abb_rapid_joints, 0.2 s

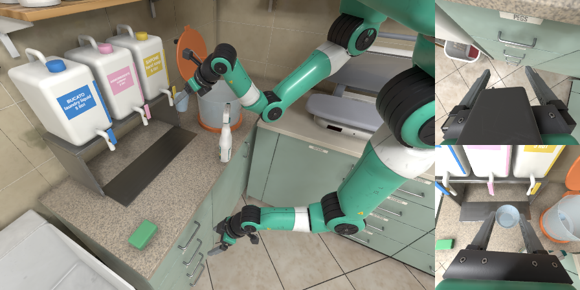R joints -26 40 104 145 108 28, 504 -100 1243, 65 -29 -70, -41 -91 0, 51. L joints 0 -6 78 0 -43 0, 330 201 828, 48 0 -88, 0 -100 0, 80. Torso joints 456. Base. Camera 255 521 1618, 14 -72 -68, -98 -19 1
T_ROB_R: MoveAbsJ [-26.2,40.4,104.0,144.7,107.9,27.8], vmax, fine, tool0;
T_ROB_R: g_MoveTo 51.0;
T_ROB_L: MoveAbsJ [0.1,-6.3,78.0,0.2,-43.2,-0.2], vmax, fine, tool0;
T_ROB_L: g_MoveTo 80.0;
Set_torso [455.9];
Set_base [0.0,0.0,0.0];

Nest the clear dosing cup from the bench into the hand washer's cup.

T_ROB_R: MoveAbsJ [-26.2,40.3,104.1,144.7,107.9,27.8], vmax, fine, tool0;
T_ROB_R: g_MoveTo 48.6;
T_ROB_L: MoveAbsJ [-0.1,-6.4,78.1,0.0,-43.1,0.1], vmax, fine, tool0;
Set_base [-16.5,-51.7,-0.4];
